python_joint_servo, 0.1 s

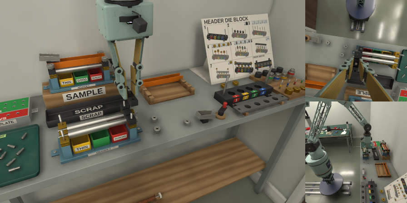R joints -5 34 109 -2 37 5, 750 51 154, 0 -2 -100, -1 100 -2, 21. Torso joints 147. Base. Camera 235 219 472, 75 -36 -56, -42 -91 3
arm.servo_j([-0.079, 0.593, 1.897, -0.030, 0.650, 0.092])
arm.gripper.move(0.021)
torso.move(0.147)
base.move(0.000, 0.000, 0.000)

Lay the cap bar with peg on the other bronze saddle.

arm.servo_j([-0.155, 0.592, 1.889, -0.001, 0.661, 0.152])
arm.gripper.move(0.012)
